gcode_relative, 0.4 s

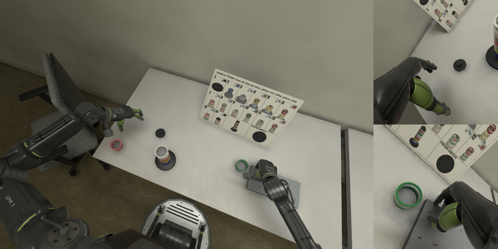R 484 -275 42, 0 0 -100, 100 -2 0, 15, tips 15 26 124, 15 68 126, 7 44 74, -10 40 66, -22 40 59. L 461 364 157, 0 0 -100, -85 52 0, 94, tips 15 8 124, 24 -101 126, 7 -101 125, -10 -41 66, -21 -39 59. Base. Camera 224 -10 877, 41 15 -90, 35 -94 0

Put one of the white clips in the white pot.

T1 G91 G1 X-0.3 Y-0.1 Z-4.0 A0.0 B0.0 C0.0 S6.5
T1 M100 (thumb) 0.6 3.3 -0.5
T1 M100 (index) 1.1 -5.9 -1.4
T1 M100 (middle) 0.0 0.0 -1.0
T1 M100 (ring) 0.0 0.0 -1.1
T2 G91 G1 X0.0 Y0.0 Z0.0 A0.0 B0.0 C0.0 S94.3
